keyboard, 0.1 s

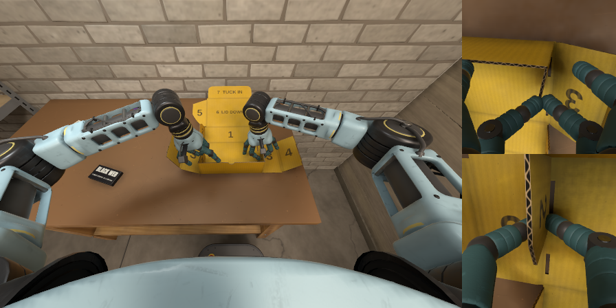R 120 504 355, 21 98 -5, -98 20 -5, 0, tips 19 -3 130, 19 12 132, -19 66 131, -19 -66 131. L -111 454 303, 17 98 1, -98 17 -2, 87, tips 19 37 131, 19 -66 131, -19 -2 128, -19 9 131. Base. Head 0 55. Camera 1404, 0 82 57, 100 0 0

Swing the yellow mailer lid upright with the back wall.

L> d1 r2 w1 x1 middle 0 0 1
